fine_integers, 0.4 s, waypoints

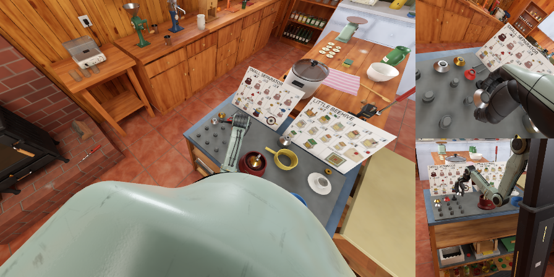R 635 137 120, 1 0 -100, 99 11 1, 52, tips 20 20 149, 31 91 150, 8 91 150, -13 49 72. Base. Camera 90 35 852, 45 26 -85, 50 -87 0
63476,13714,11961,20880,23399,148,5150,1981,2035,14874,3057,9093,15001,789,9099,15002,-1340,4887,7182,0,0,0

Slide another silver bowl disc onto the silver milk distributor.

59118,7930,17569,21729,22670,46,3672,2045,2898,14778,2993,8611,14927,789,8624,14898,-1339,4993,6862,0,2,0
